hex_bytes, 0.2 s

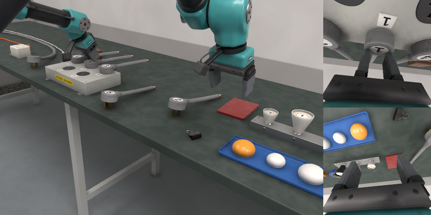R 185 251 682, 17 97 19, -75 0 66, 80. L -293 333 1220, 34 85 40, -76 0 65, 30. Camera 432, 1 43 91, 100 -3 0

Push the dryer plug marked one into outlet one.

8008018008008008002687C680679D800800800AEA
